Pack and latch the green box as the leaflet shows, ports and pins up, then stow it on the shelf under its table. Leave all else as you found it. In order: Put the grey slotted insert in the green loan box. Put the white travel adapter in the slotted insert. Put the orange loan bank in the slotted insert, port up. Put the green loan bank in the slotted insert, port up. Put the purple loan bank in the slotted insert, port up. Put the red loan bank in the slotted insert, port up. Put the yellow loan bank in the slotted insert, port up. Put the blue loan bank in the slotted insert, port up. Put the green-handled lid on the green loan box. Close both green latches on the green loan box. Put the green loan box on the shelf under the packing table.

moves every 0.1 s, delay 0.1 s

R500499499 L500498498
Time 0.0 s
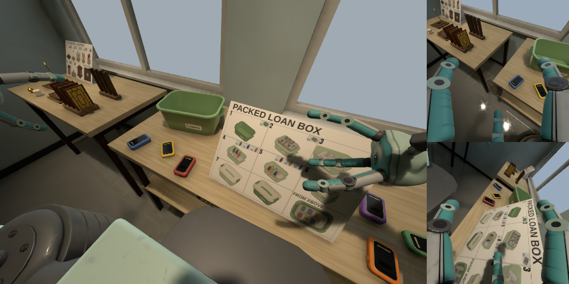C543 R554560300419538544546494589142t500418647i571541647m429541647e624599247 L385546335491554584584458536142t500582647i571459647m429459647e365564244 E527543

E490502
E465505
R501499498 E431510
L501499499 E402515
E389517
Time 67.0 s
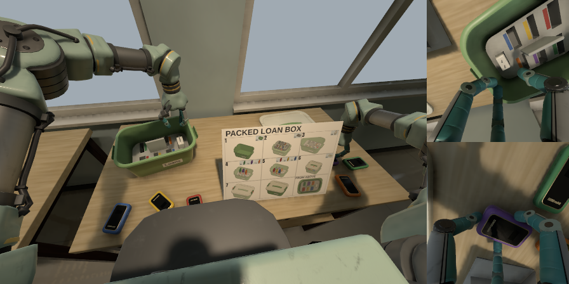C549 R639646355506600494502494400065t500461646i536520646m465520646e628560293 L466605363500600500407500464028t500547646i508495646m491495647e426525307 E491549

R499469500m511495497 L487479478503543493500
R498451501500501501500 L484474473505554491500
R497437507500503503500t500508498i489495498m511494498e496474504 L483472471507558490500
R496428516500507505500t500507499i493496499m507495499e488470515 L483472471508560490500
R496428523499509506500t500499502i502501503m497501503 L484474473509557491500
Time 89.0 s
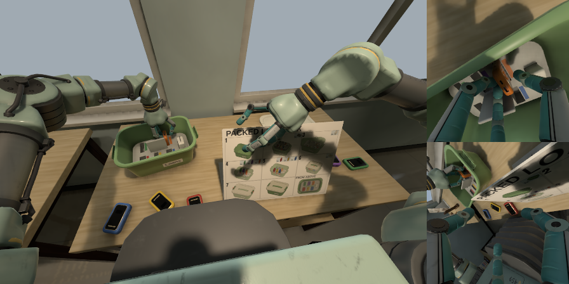C549 R528579318438578501544536418092t500446646i547527646m453527646e628550294 L441626366500600498594501534023t500539647i508495647m491495647e411545306 E491549

R549496493495507494500t500508500i490494500m510495500 L498468498
R571495490493510492500t500503500i496498500m503498500 L499448496501500499500
R578495487492511491500i501501500m499501500 L502437492503500498500
R575495488493510492500 L507441481508500494500
R568495489493510492500m498501500 L511451469514501490500e456470467
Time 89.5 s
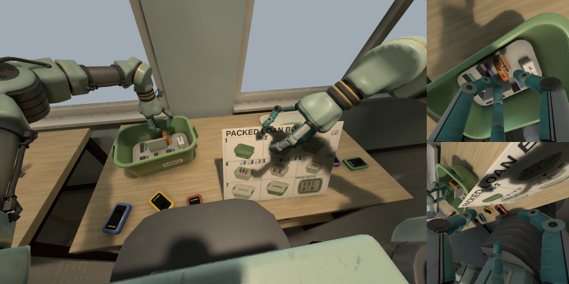C549 R549578316444583501538527411083t500450647i542525646m457525646e636550281 L441612365501600500594499534023t500539647i508495647m491495647e409537304 E491549

R563495491494509492500 L514462458519502486500e442479457
R562495491494509492500 L516469450523502483500e436488449
R564496491494509492500 L520472444526502481500e436500446
R569500492494511491500 L524473438529502479500
R575503495494512491500 L527472434531503478500
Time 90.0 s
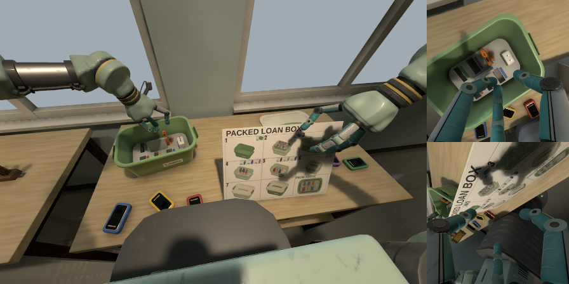C549 R572577313452588501530517406086t500449647i544526646m456525646e643551263 L446599352516596524593477530023t500539647i508495647m491495647e388528288 E491549

R578510500494513490500 L522477445525503481500
R578516505493513490500 L515485463
R576524511493514489500e503504489
R574531517493514489500e501504496
R570538521494514489500
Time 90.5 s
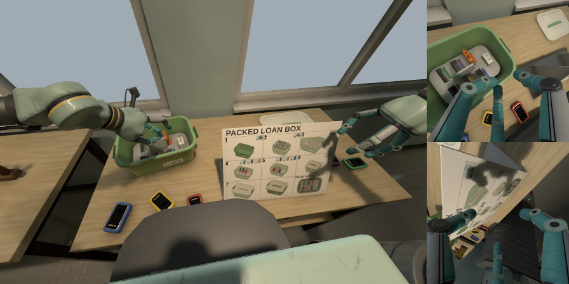C549 R605582315464593501513506401086t500449647i544526646m456525646e645552253 L455591335536579550586451516023t500539647i508495647m491495647e373534273 E491549

R567542524495514489500
R564544525496513489500
R563546527496513489500
R562547528497513489500
R562548529497514489500
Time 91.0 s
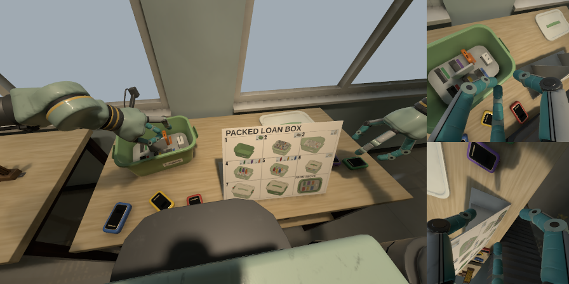C549 R630599325476597500495498400086t500449647i544526646m456525646e645553255 L455591335536579550585450516023t500539647i508495647m491495647e372534272 E491549

R562548529498514488500
R562547529498514488500
R560547528498514489500 L499499499
R558547527499513489500e484512550
R547549521499511491500e483513546
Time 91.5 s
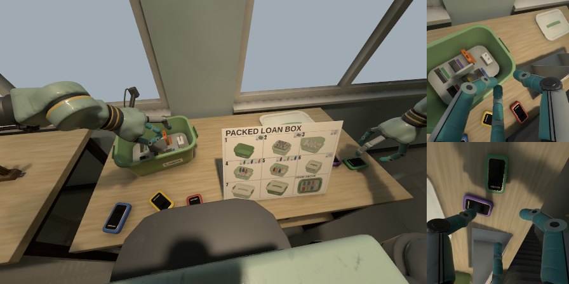C549 R655617336488599499476496403086t500449647i544526646m456525646e642555267 L455591335536579550585450516023t500539647i508495647m491495647e372534271 E491549

R534550515500507493500
R520540509500504495500
hold
hold
hold
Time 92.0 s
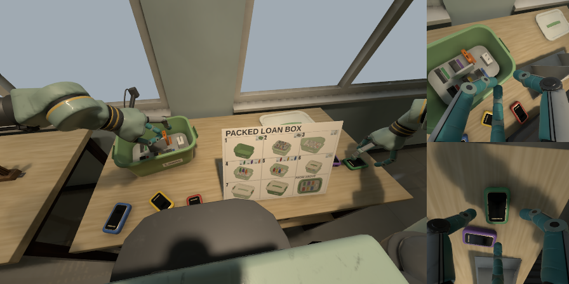C549 R666633341495600499468497405086t500449647i544526646m456525646e637561280 L455591335536579550585450516023t500539647i508495647m491495647e372534271 E491549

hold
R499499499
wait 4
L500499499
hold
hold
L499499499
hold
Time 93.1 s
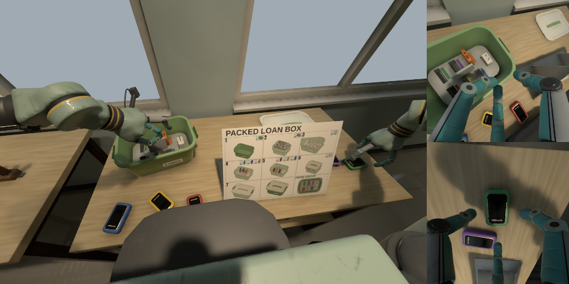C549 R666634341496600499468498405086t500449647i544526646m456525646e636561280 L455591335536579550585450516023t500539647i508495647m491495647e372534272 E491549

hold
R499510501500501500500
R499521502
R498529502
R499530501
R499524500
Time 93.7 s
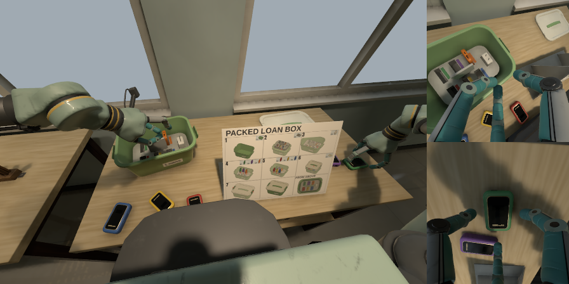C549 R666640342496600499467497406086t500449647i544526646m456525646e635563283 L455591335536579550585450516023t500539647i508495647m491495647e372534272 E491549

R499517499
R499509498
hold
hold
hold
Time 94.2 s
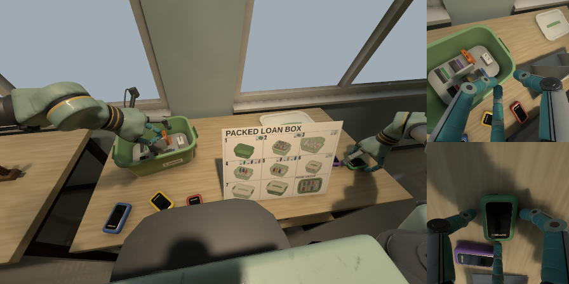C549 R666646342496600499467497406086t500449647i544526646m456525646e633567285 L455591335536579550585450516023t500539647i508495647m491495647e372534271 E491549

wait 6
Rt500505500i496497500m504497500
hold
Rt500505500i496497500m504498500
Rt500505500i496498500m505498500
Rt500505500i496498500m504498500
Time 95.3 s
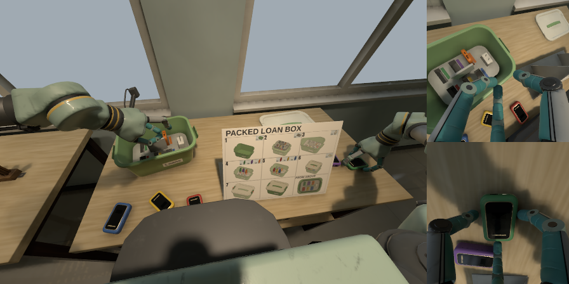C549 R666646342496600499467498406077t500454647i541523646m460523646e633567285 L455591335536579550585450516023t500539647i508495647m491495647e372534271 E491549

Rt500505500i496498500m504498500
Rt500505500i496498500m499500500
Rt500501500i499499500m501499500
Rt500506499i492495499m510495499
Rt500512497i484490496m518490496
Rt500516496i479488494m521488494
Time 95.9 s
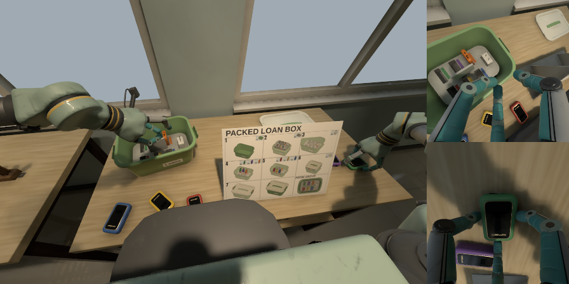C549 R666646342496600499467498406069t500459647i537522646m463521647e633567285 L455591335536579550585450516023t500539647i508495647m491495647e372534271 E491549

Rm518490494
Rt500515496i482487495m513493496
Ri483486494
Ri483485494
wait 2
R499489499i483484494
R498478498
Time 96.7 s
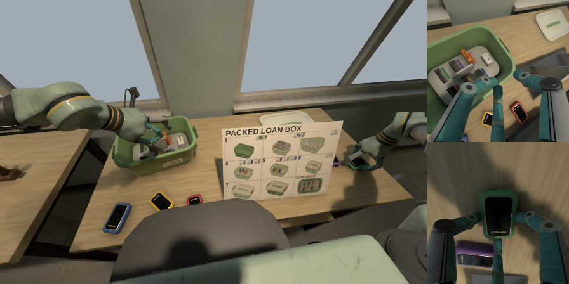C549 R666646342496600499467498406061t500461646i535522646m469518646e633567285 L455591335536579550585450516023t500539647i508495647m491495647e372534271 E491549

R495460495501500501500
R489446490502500502500t500516496i484482494m505498499
R476443481504500504500i485480493m497502501 L499499498
R464447472505501506500i487479493m495503502
R454453464506501508500t500515496i488479494
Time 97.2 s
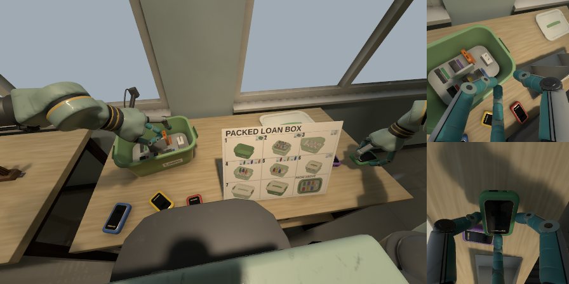C549 R662631339493600501467499406054t500461646i534522646m478513643e638560276 L455591335536579550585450516023t500539647i508495647m491495647e372534271 E491549

R446456458506501510500
R441456456507500512500i488479494m500500501
R438457455507500513500
R435456459508500513500e505494442
R432456464508500513500e502498450
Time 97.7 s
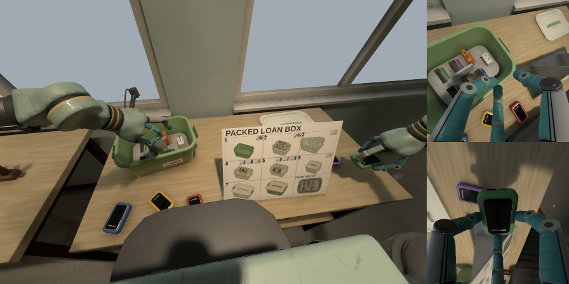C549 R641614324480597511466503406058t500461646i536520646m475515645e645553250 L455591335536579550585450516023t500539647i508495647m491495647e372534272 E491549

R429455472508500513500e500502461
R427456479508500513500t501515496i485481494m499500500e499504474
R426456489508500513500e500506487
R425457497508500513500e500507501
R425457504508500513500
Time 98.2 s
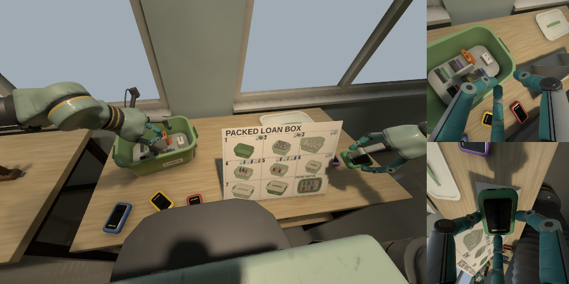C549 R614598316465591521465508407058t500461646i537520646m475515645e646553235 L455591335536579550585450516023t500539647i508495647m491495647e372534272 E491549

R424458509507500513500
R424458511507500513500
R425459512507500513500
R440467509506500510500
R462479505504500507500
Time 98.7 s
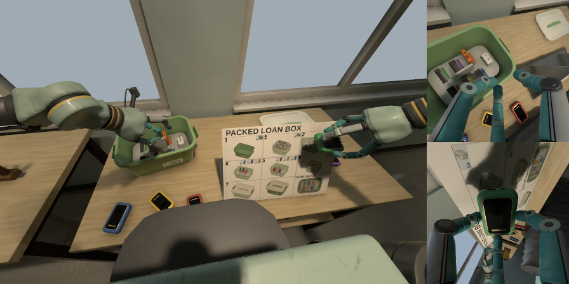C549 R585582320451582530463511408058t500461646i537520646m474515645e646554242 L455591335536579550585450516023t500539647i508495647m491495647e372534272 E491549

hold
hold
hold
hold
hold
hold
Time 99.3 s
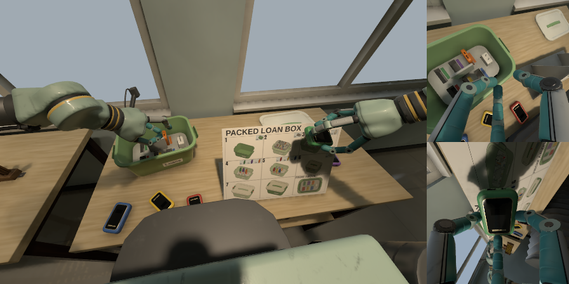C549 R578578321447579532462512408058t500461646i537520646m474515645e646554247 L455591335536579550585450516023t500539647i508495647m491495647e372534272 E491549

hold
R500499499
Rt501515496i484482493m498500500
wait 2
Ri483485494m510495496
B500506499
Rt501515496i484482494m503499499 B499519496
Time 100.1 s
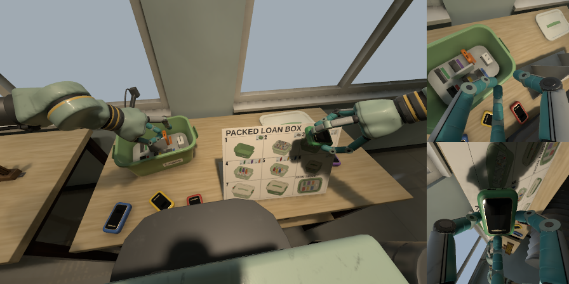C549 R578578321447579532462512408059t500461646i537520646m473515645e646554247 L455591335536579550585450516023t500539647i508495647m491495647e372534272 E491549

Rt501516495i484479493m495503502 B499530493
B499532493
Rt501514496i485481493 B499523496
Rt501514496m499500500
hold
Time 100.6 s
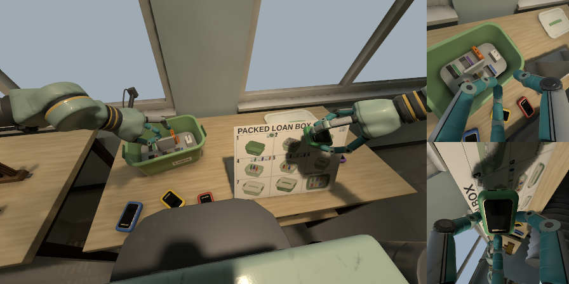C549 R578578321448579532462513408057t500461646i536521646m476514644e648554248 L455591335537578550585450516023t500539647i508495647m491495647e374534272 E491549

hold
hold
hold
hold
hold
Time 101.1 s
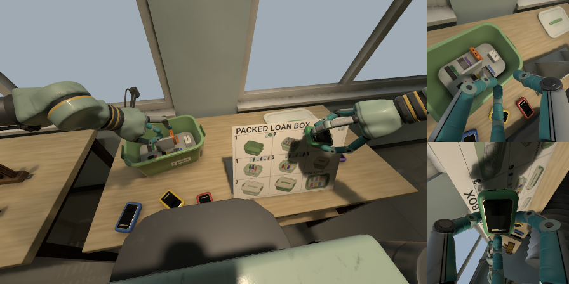C549 R578579321447579532462512408057t500461646i536521646m475514644e644554246 L454591335536579550586451516023t500539647i508495647m491495647e371534272 E491549

hold
hold
hold
hold
hold
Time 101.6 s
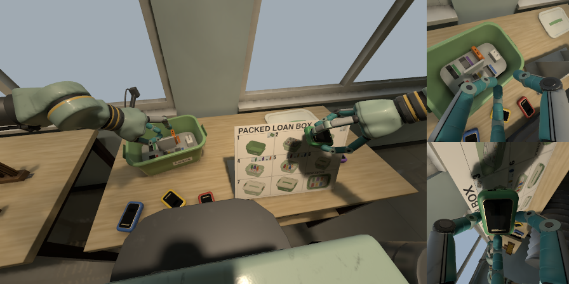C549 R578578321447579532462512408057t500461646i536521646m475514644e646554247 L455591335536579550585450516023t500539647i508495647m491495647e372534272 E491549

hold
R479491499506488497500 L489486490493505497500e491503487
R460484500512475493500 L480472481487509495500e485506477
R440477501518463490500 L472458472481514492500e481508470
R428472501523456489500 L468451466477518489500
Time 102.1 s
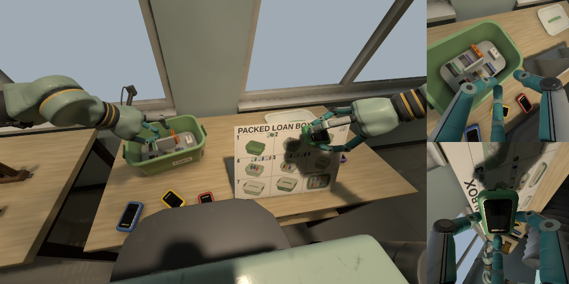C549 R574577322446579530471517406057t500461646i536521646m475514644e645553251 L453588333539581544585450516023t500539647i508495647m491495647e370535269 E491549

R421471501525452490500 L476460467477519488500
R418470501527449491500 L493480473481516489500
R417473501529448492500 L505498482487511493500
R416478501531447494500
R416488501532446495500e451482574
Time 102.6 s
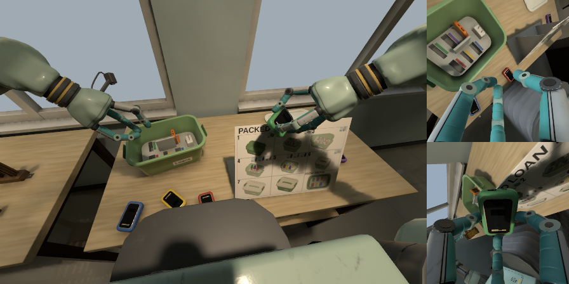C549 R545567322441578520534547419057t500461646i536521646m475514644e637547280 L447577322555582513581443513023t500539647i508495647m491495647e367537262 E491549

R415497500533446496500 L502501497499501499500
R415508500533446497500
R416519500533447498500
R419528500533448500500
R422536501533449502500
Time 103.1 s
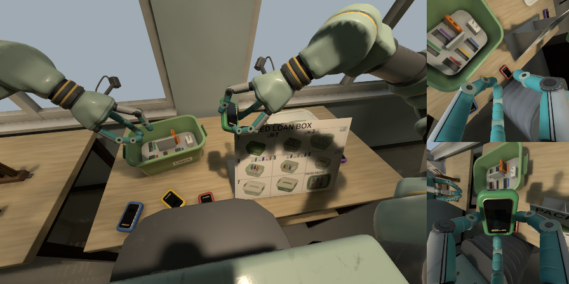C549 R512566322435576508575565487057t500461646i536521646m475514644e616542307 L448578320557582509581442513023t500539647i508495647m491495647e367537263 E491549

R424540501534450503500
R425543501534451505500
R426544501535452506500
R426544501535453508500
R438537501529461508500
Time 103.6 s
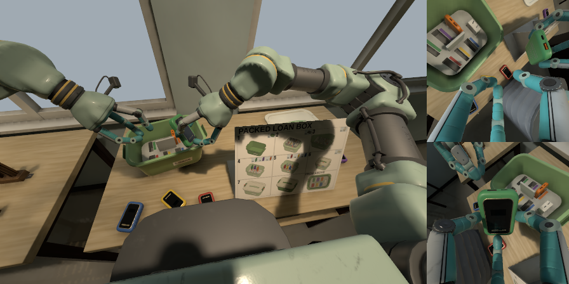C549 R481581322431573495555556562057t500461646i536521646m475514644e591550324 L448578320557582509581442513023t500539647i508495647m491495647e367537263 E491549

R460525500519475506500
R482512500510488503500
hold
hold
hold
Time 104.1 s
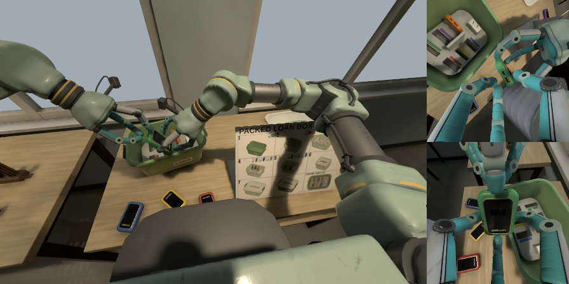C549 R465591323429570489525539589057t500461646i536521646m475514644e577557329 L448578320557582509581442513023t500539647i508495647m491495647e368537263 E491549

hold
hold
hold
R502499499 L502498499
R503499499
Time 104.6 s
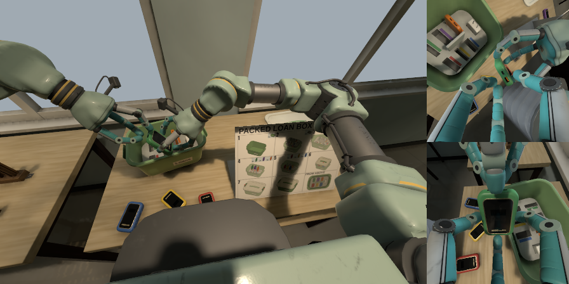C549 R465591323429570489525538589057t500461646i536521646m475514644e577557329 L448578320557582509581442513023t500539647i508495647m491495647e368537263 E491549

hold
hold
hold
hold
L509508501498501504500t500495500i495503500m505503500
Rt501515496i485482494m500500501 L516516503497502507500
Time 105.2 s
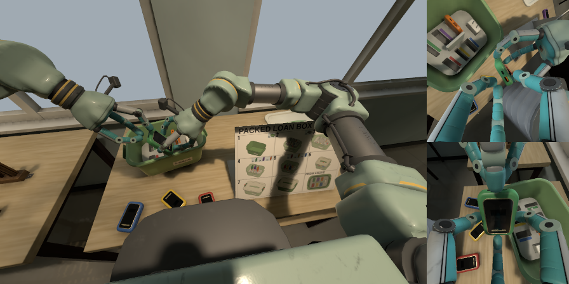C549 R466591323429570489525538589057t500461646i536521646m475514644e577557329 L448578320557582509581442513023t500539647i508495647m492495647e368537263 E491549

L518518503497502507500t500495500
L514514502t500495500
L509507500t500495500
L505502499t500495500
L504498499t500495500
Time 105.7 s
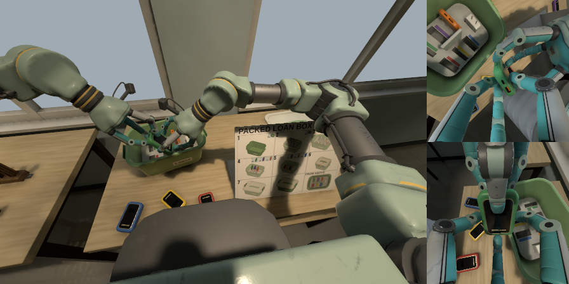C549 R466591323429570489525539589057t500461646i536521646m475514644e577557329 L453584321552585506584448513014t500530647i506497648m493497648e371536269 E491549

Lt500495500
Lt500499500i496501498
L503498499t500491496i485508490m515508490
Lt500482492i474515480m526514480
Lt500475487i467518470m533518470
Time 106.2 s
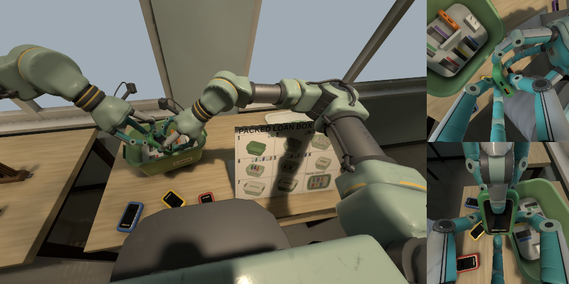C549 R466591323429570489525538589057t500461646i536521646m475514645e577557329 L453584322552585506584448513010t500526646i506497648m494498648e372536270 E491549

Lt500477488m532517471
L501498499t500477489
Li468517471
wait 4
L501497498
hold
hold
Rt500508499i492491498
R502498499t500501500i499500500
R504496499t500499500i501501500m499501500
R507493500t500498500i502501500m497502500 L502498499
R517482501t500497500i503501500m496502500
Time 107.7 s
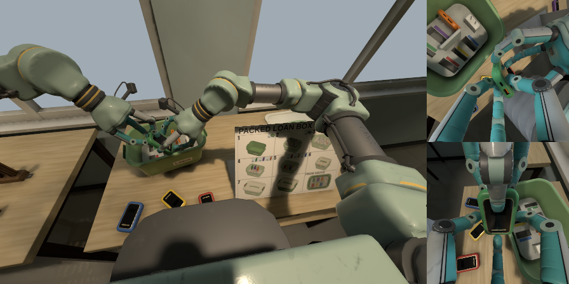C549 R466591323429570489525539589058t500459646i537522646m475514645e577557329 L454583321551586506585448513007t500524645i505498647m495498647e372536270 E491549

R528471503499501499500t500492500i507503500m489507501 L499499502499500501500
R539461505495506497500t500491500i508504500m484509501 L487499518497497508500
R549458507490512494500t500494500i504502500m486508501e535470486 L473500536495494515500
R561466510485517491500m491505501e545472480 L462500551494491522500
R572477513483520490500 L456500558494490525500
